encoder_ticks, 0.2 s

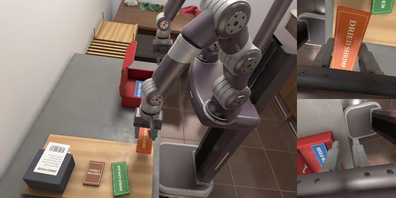R joints -4 19 -8 147 0 30 -86, 283 -172 1020, -13 -1 -99, -99 0 13, 28. L joints 20 16 12 126 -1 26 -112, 340 293 1007, 0 0 -100, 100 -3 0, 54. Torso joints 757. Base. Camera 378 731 1636, -4 -71 -71, -99 -5 11
2001,2269,1954,3717,2051,2385,1071,28,2278,2225,2187,3481,2041,2347,779,54,757,0,0,2048

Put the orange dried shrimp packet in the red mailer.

2002,2268,1954,3718,2052,2384,1070,28,2170,2202,2200,3511,2044,2320,889,53,757,0,0,2048
